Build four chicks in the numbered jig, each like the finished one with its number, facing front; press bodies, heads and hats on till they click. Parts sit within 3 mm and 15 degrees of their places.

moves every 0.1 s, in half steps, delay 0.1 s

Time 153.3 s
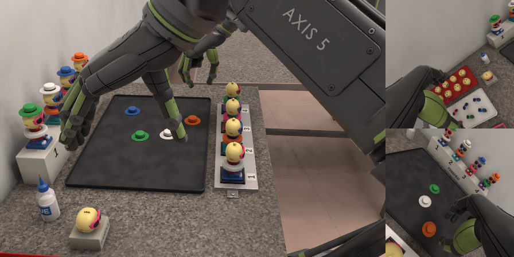C533 R502602469501600500401501485035t515522624i524572626m506572625r490541566l479539559e573537535 L481559340501600500600499493096t515512623i521394624m504394625r487393622l472396602e553542288

R413520454499498503500t501509498i499494499m500494499r500500498l500501499e417496445
R414528455499498503500t499496501i500502501m500501501r500500501l500500501
R415534457501498502500i500503501r500500501
R418542460501498502500
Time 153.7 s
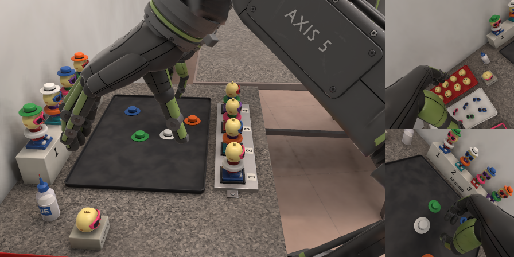C533 R482607459501600500401501483026t515527623i523568625m506569625r490540565l479539559e554536523 L481559340501600500600499493096t515512623i521394624m504394625r487393622l472396602e553543288

R423548462
R436546469499498503500t500499500
R451540477e466526452
R475526490e478512468
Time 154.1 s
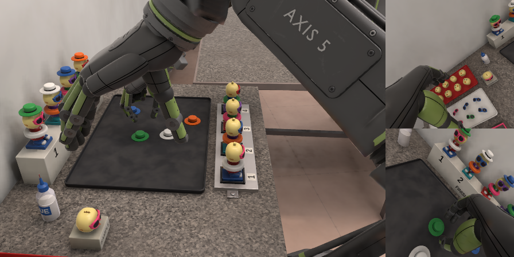C533 R467617451501600500402501482032t515523624i524571626m506570626r490540566l479539560e541543510 L481559340501600500600499493096t515512623i521394624m504394625r487393622l472396602e553542288

R493508499e491502487
Re500504500
hold
hold
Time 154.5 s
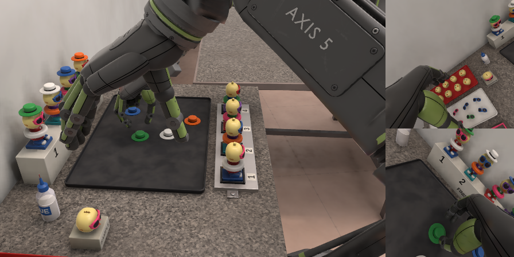C533 R464619450500600500402500482032t515523624i524571626m506570626r490540566l479539560e539544506 L481559340501600500600499493096t515512623i521394624m504394625r487393622l472396602e553542288

hold
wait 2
R502498504
hold
hold
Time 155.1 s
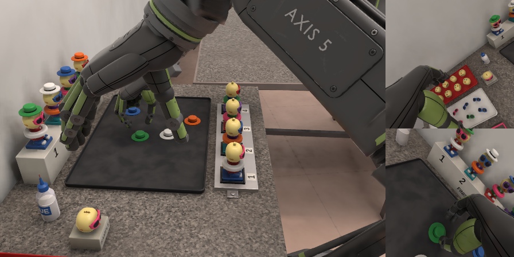C533 R464619450500600500402500482032t515523624i524571626m506570626r490540566l479539560e539544506 L481559340501600500600499493096t515512623i521394624m504394625r487393622l472396602e553542288

hold
R503516501
R503536501
R503538501
R501528502t500505500i500494500m500494500
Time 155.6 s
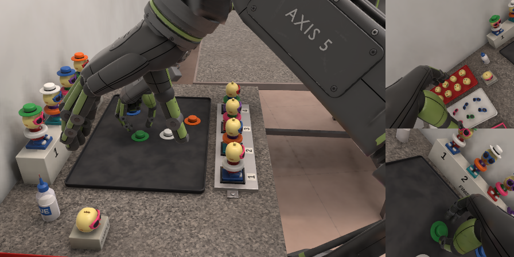C533 R464623450500600500402500482032t515523624i524571626m506570626r490540566l479539560e539547506 L481559340501600500600499493096t515512623i521394624m504394625r487393622l472396602e553542288

R503514501
R503506501i500494500m500494500
Rt500504500i500494499m500494499
Rt500504500i500494500m500494500
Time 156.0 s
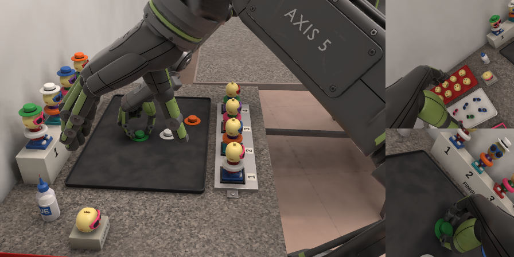C533 R464628451500600500402500482022t515528624i524565626m506565626r490540566l479539560e538549505 L481559340501600500600499493096t515512623i521394624m504394625r487393622l472396602e553542288

Rt500499500i500494500m500497500
Rt500505499i500498499m500499499
Rt501511497i499497498m500497498r500500498l500500498
R503494501t502517495i499496498m500495497r500500497l501500497
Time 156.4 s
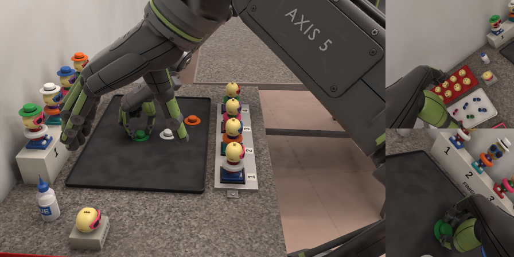C533 R464627450500600500402500482020t515526625i524561626m506562626r490540566l479539560e538549505 L481559340501600500600499493096t515512623i521394624m504394625r487393622l472396602e553542288

R504472500
R507446496t501514496i499493498m500493497r500500497l501501497e500466504
R521428488500498500500i499492497r500500497
R534420479500496500500l500500498
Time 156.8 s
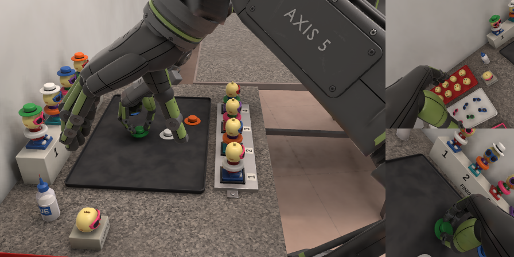C533 R465622450500600500402500482017t516530624i524563626m506562625r490540563l479540556e539546506 L481559340501600500600499493096t515512623i521394624m504394625r487393622l472396602e553542288

R547426468500494500500r500500497l500500498
R556434459500492500500
R565448455500490500500i498493498r500501497l500501498e503470501
R569458451500490500500e500472496
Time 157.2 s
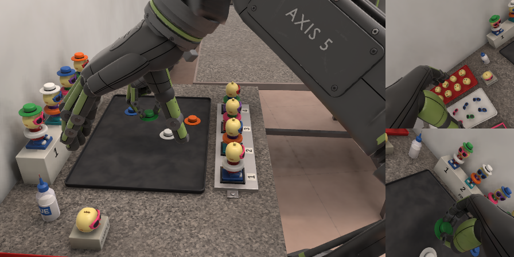C533 R474607443500600500402500478017t516530624i524562625m506562625r490540559l479540554e541538509 L481559340501600500600499493096t515512623i521394624m504394625r487393622l472396602e553542288

R575468448499490498500e498476492
R577478447501490497500i499492498r499501499l500501498
R576480445500490500500
R577486444500490500500
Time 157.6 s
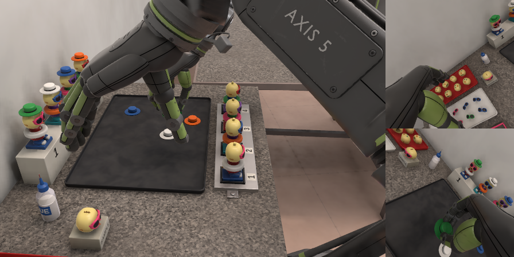C533 R489600432500600500404500471017t516530624i524563625m506562625r490541557l479541552e541532508 L481559340501600500600499493096t515512623i521394624m504394625r487393622l472396602e553542288

R577490444499490498500r500501499
R577494444499490498500e481490465
R578498446500490500500
R577498447500490500500
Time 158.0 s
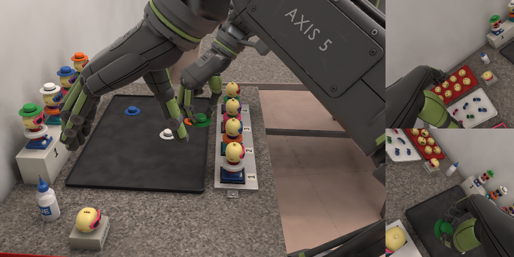C533 R505598419500600500407500464017t516530624i524562625m506562625r490542556l478542551e538531503 L481559340501600500600499493096t515512623i521394624m504394625r487393622l472396602e553542288

R567500454500490500500
R551500464500492500500
R531500481
hold
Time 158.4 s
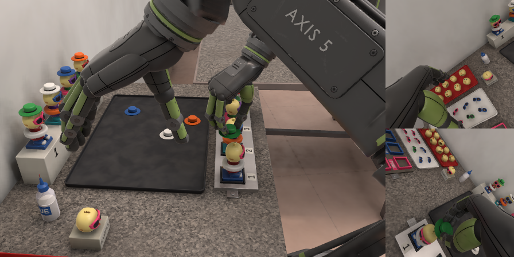C533 R519598409499600500409499458017t516530624i524562625m506562625r490542556l478542551e533531494 L481559340501600500600499493096t515512623i521394624m504394625r487393622l472396602e553542288

hold
hold
hold
R504510503497500499500
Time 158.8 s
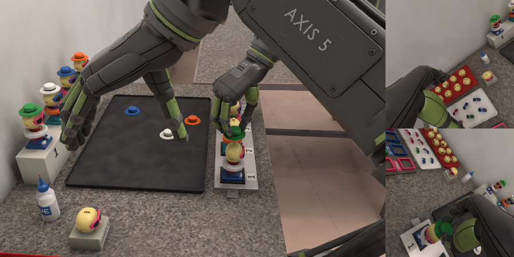C533 R520598408499600500410500457017t516530624i524562625m506562625r490542556l478542551e533532493 L481559340501600500600499493096t515512623i521394624m504394625r487393622l472396602e553542288

R505520502493500499500
R505520502
R504516503
R503514501
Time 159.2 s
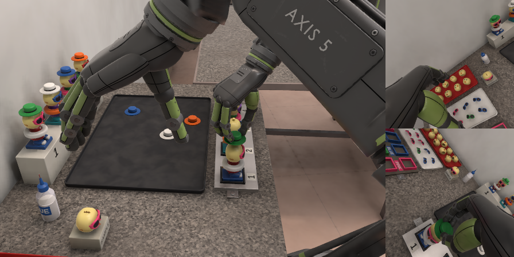C533 R521602408500600497410499457017t516530624i524562625m506562625r490542556l478542551e533535494 L481559340501600500600499493096t515512623i521394624m504394625r487393622l472396602e553542288

R503514501e497502495
R503508501e498500496
hold
hold
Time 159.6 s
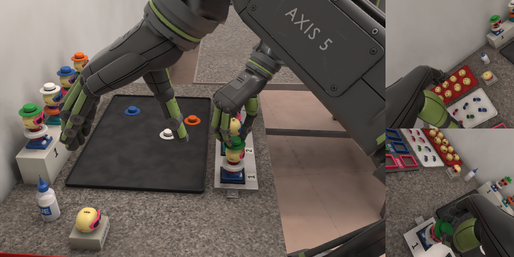C533 R521605408500600497410499457017t516530624i524562625m506562625r490542556l478542551e533536494 L481559340501600500600499493096t515512623i521394624m504394625r487393622l472396602e553542288

hold
R502504504
R501510502
R503514501
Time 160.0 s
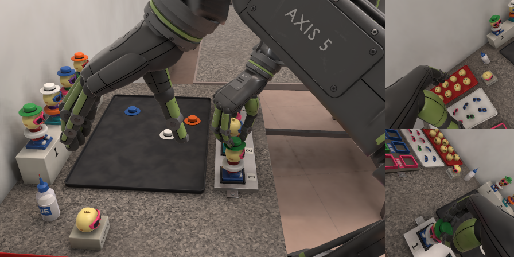C533 R521605408500600497410499457017t516530624i524562625m506562625r490542556l478542551e533537494 L481559340501600500600499493096t515512623i521394624m504394625r487393622l472396602e553542288

R503516501
R504518503
R504516503
R504508503
